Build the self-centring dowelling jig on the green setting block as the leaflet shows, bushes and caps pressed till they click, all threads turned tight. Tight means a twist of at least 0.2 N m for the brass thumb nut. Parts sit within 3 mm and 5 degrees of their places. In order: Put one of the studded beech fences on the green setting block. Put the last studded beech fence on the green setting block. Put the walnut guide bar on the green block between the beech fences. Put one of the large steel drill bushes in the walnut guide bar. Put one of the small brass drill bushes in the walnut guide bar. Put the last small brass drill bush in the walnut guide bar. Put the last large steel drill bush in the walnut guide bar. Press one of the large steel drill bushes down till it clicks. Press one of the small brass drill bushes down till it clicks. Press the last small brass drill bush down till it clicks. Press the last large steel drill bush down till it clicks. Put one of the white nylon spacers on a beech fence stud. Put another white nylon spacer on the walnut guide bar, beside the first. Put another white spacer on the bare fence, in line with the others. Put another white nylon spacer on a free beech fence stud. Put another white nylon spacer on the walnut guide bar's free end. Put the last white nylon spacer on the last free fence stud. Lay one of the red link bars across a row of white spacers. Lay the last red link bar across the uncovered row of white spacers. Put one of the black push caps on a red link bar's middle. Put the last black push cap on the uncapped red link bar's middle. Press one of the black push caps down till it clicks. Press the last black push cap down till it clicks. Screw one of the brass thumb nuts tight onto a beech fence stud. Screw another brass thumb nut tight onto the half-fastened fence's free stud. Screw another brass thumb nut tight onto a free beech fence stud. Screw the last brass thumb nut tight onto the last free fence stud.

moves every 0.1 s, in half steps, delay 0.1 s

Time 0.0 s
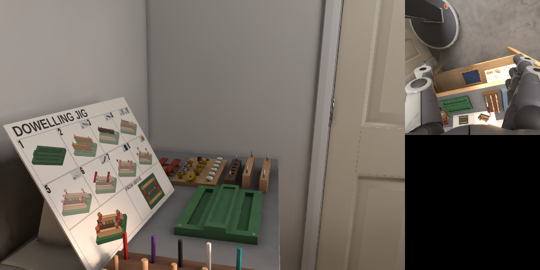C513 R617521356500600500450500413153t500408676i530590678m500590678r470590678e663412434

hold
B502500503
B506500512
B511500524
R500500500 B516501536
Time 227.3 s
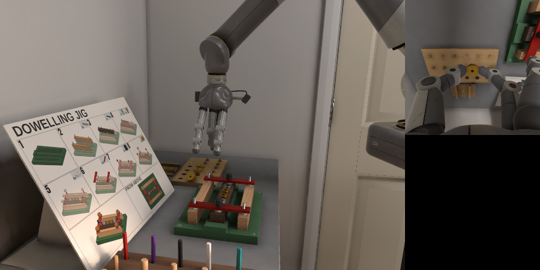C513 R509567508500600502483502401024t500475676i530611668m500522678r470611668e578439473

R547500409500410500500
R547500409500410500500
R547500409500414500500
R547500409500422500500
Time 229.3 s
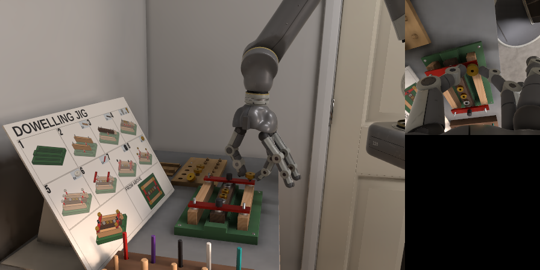C513 R530576466497600500587503451024t500475676i530611668m500522678r470610668e592429464

hold
hold
hold
R500500500499512502500
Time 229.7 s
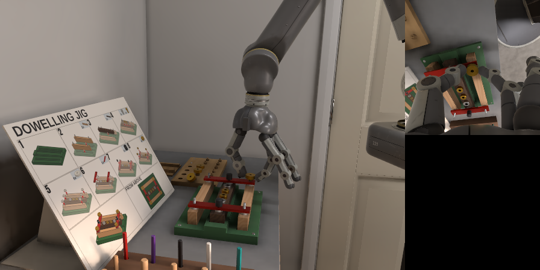C513 R530577466497600500587503451024t500475676i530611668m500522678r470610668e592429464

R500500500499530502500
R500500500498562499500
R500500500498592499500e495500473
R500500500497606501500
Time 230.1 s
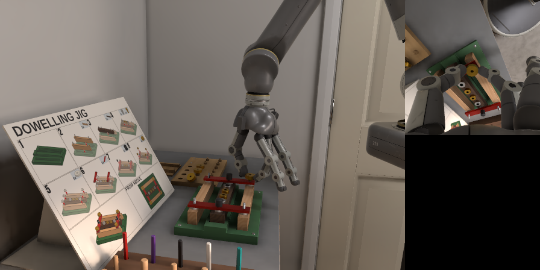C513 R530577467497600501564502423022t500476676i530611668m500521678r470610668e592429463

R501500498497608501500
R500500500496608501500
R500500500496608501500
R500500500497608501500
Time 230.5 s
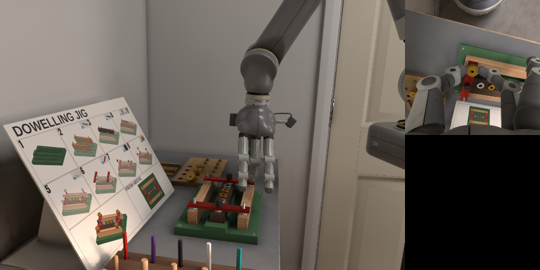C513 R530577466497600501486500401022t500476676i530611668m500521678r470610668e591429457

R500500500497606501500
R500500500496606501500
R502500501496608501500
R502500501497608501500
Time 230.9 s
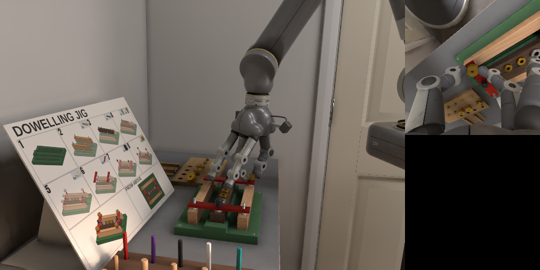C513 R530577466497600501418498443022t500476676i530611668m500521678r470610668e591429452

R500500500497608501500e496504469
R500500500496608501500
R500500500496608501500
R500500500497608501500
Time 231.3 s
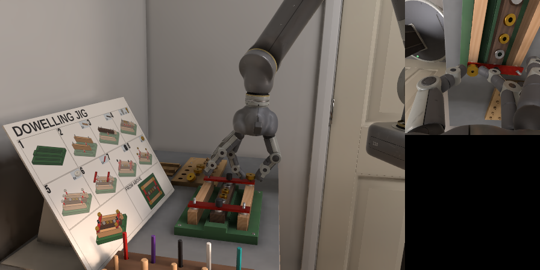C513 R530577466497600501403497524022t500476676i530611668m500521678r470610668e590430446

R502500501497606501500
R502500501496606501500
R500500500496608501500e493510459
R500500500497608501500
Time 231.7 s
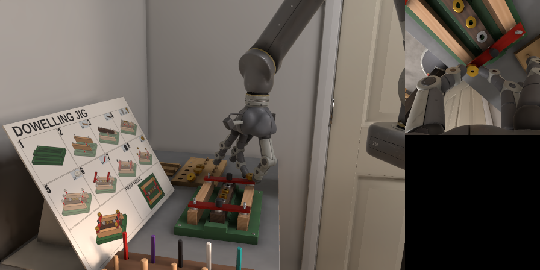C513 R530577467497600500452498588022t500476676i530611668m500521678r470610668e589431440

R501500498497608501500
R503500499496608501500
R500500500496606501500
R500500500497606501500
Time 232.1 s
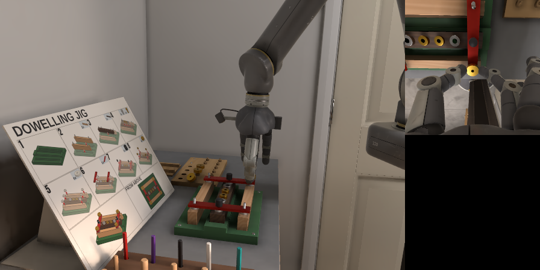C513 R530577467497600500534501594022t500476676i530611668m500522678r470610668e587434430

R501500498497608501500
R501500498496608501500
R500500500496608501500
R500500500497606501500
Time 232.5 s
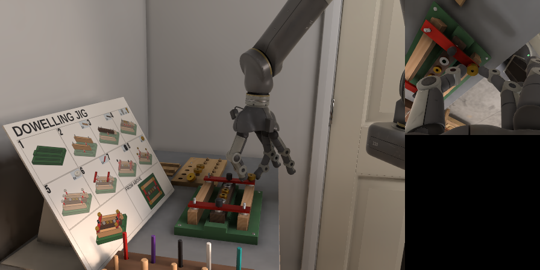C513 R530577466496600500593503538022t500476676i530611668m500522678r470610668e585439418

R500500500497600501500
R500500500498560499500
R500500500500518500500
R500500500500502500500
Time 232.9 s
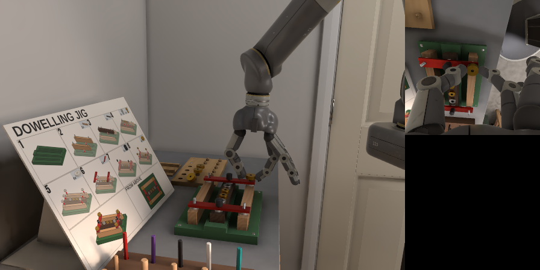C513 R530577466496600501598504480023t500476676i530611668m500522678r470610668e583447406

hold
hold
hold
R500500500500496500500m500497499
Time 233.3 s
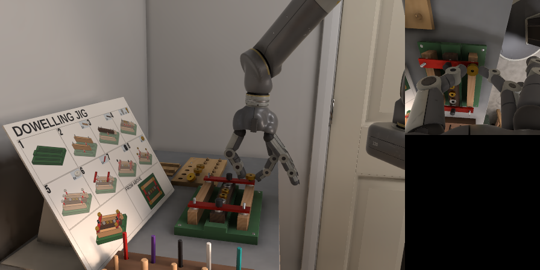C513 R530577466497600501598504480022t500476676i530611668m500522678r470610668e583447406

R500500500500482500500t500501500m500499500
R500500500502444501500t500499500m500501500
R502500501503408499500t500498500m500502500
R502498501503392499500t500496500m500504500
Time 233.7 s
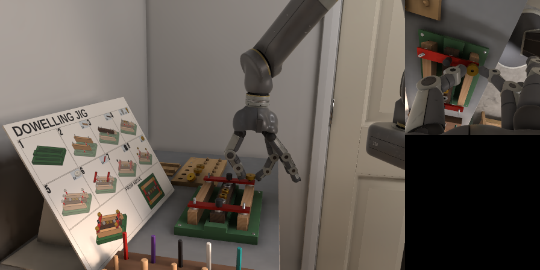C513 R530577466496600501599504511024t500475676i530611668m500522678r470610668e584444410

R500498500504388499500
R500500500504390499500
R500500500504390499500i500503498r500503498
R500498500504390499500i500508494r500508494
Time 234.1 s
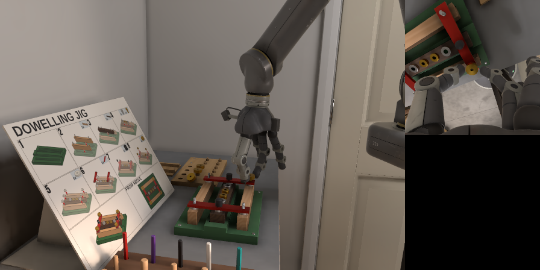C513 R530577466497600501557501582031t500472676i530611668m500526678r470611668e586437423

R500498500503390499500i500510492r500511492
R500500500503390499500i500510492r500510492
R500500500503390499500i500507494r500507495
R500498500504390499500r500504497
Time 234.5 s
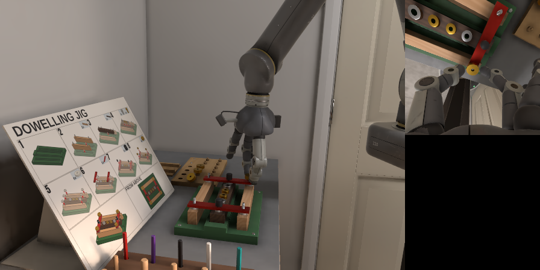C513 R530577466496600501475498597031t500472676i530622660m500526678r470621660e588432435

R500498500504390499500i500502498
R502500501503390499500
R500500500503390499500
R500500500504392499500
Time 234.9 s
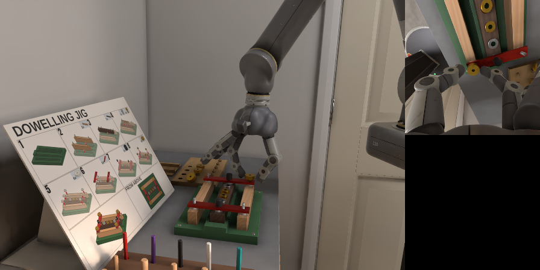C513 R530577466496600501410496544031t500472676i530624657m500526678r470625657e590430443

R500500500504390499500
R500500500503390499500
R499500502503390499500
R500500500504390499500
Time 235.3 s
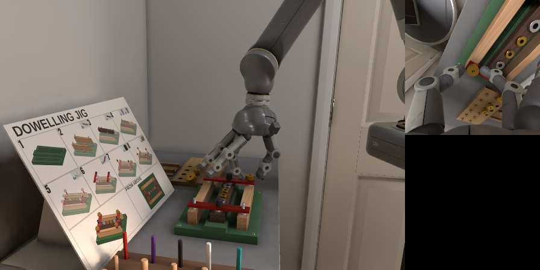C513 R530577466496600500408497460031t500472676i530624657m500526678r470624657e591429450

R500498500504390499500e503498516
R502498501504390499500
R500500500504390499500
R500500500504390499500
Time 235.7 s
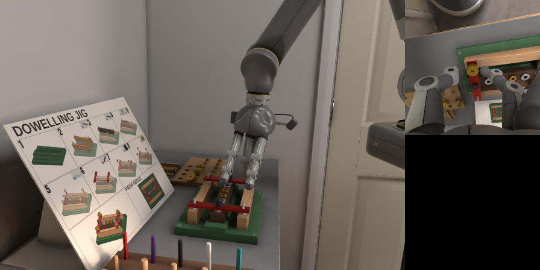C513 R530576466496600501470500405031t500472676i530624657m500526678r470624657e592429454

R500500500503390497500
R500500500503392497500
R500500500504394499500
R500500500504396501500
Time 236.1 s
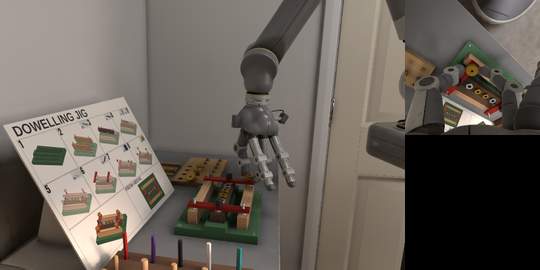C513 R530576466497600501552502414031t500472676i530624657m500526678r470624657e592429460

R500500500503398499500
R500500500503432499500
R500500500500474500500
hold
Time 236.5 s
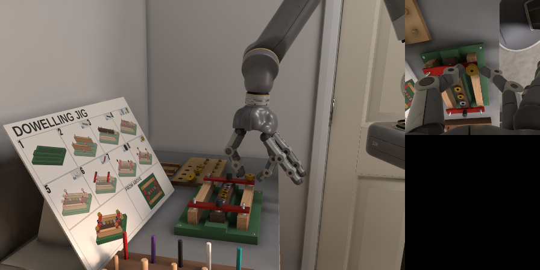C513 R530576467497600501592504460031t500472676i530624657m500526678r470624657e593429464

hold
R500500500500504500500t500503500m500497500
R500500500500506500500t500505500m500495500
R500500500500508500500t500505500m500495500
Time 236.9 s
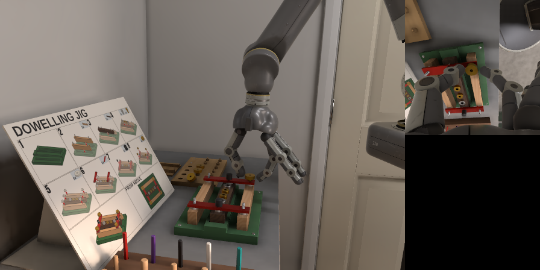C513 R530576466497600501591503459029t500473676i530624657m500525678r470624657e593429464

R500500500500516500500t500501499i500499501m500498499
R500500500498550499500t500501499i500494505m500497498r500497503
R500500500497586501500t500504499i500493506m500495498r500495504
R500500500497602501500i500492506r500494505
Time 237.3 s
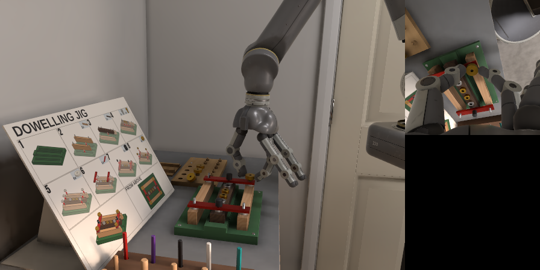C513 R530576466497600501576503435024t500475676i530621660m500521677r470623658e592429463

R500500500496606501500i500492506r500495504
R500500500496608501500i500493505r500494504
R500500500496610501500r500495504e497500471
R502500501496610501500m500496499r500495503
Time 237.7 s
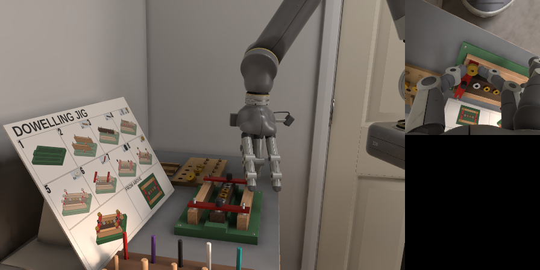C513 R530576466496600500503501400022t500476676i530613666m500521677r470615664e592429459

R502500501497610501500r500496503
R502500501497612501500
R500500500496612501500
R500500500496610501500
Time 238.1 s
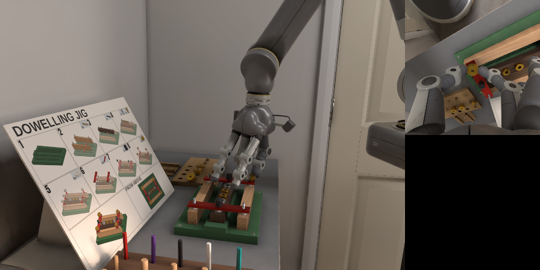C513 R530576466496600501419497441022t500477676i530611667m500522678r470611668e591429451

R500500500496610501500
R500500500496610501500
R500500500496610501500
R502500501496610501500
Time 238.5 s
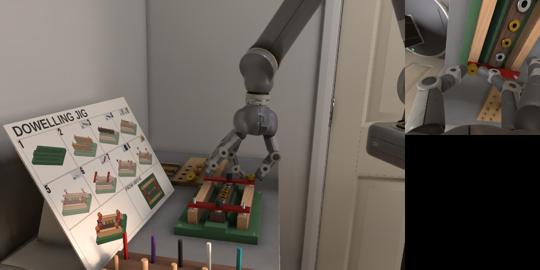C513 R530576466496600500401496512022t500477676i530611667m500521678r470611668e590429447

R502500501497610501500e494506462
R500500500497610501500
R500500500496612501500
R500500500496612501500
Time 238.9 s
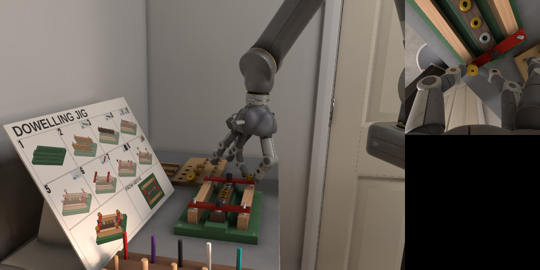C513 R530576466496600501444497583022t500476676i530611667m500522678r470611668e589431440

R500500500496610501500
R501500498497608501500
R501500498497610501500
R500500500496610501500
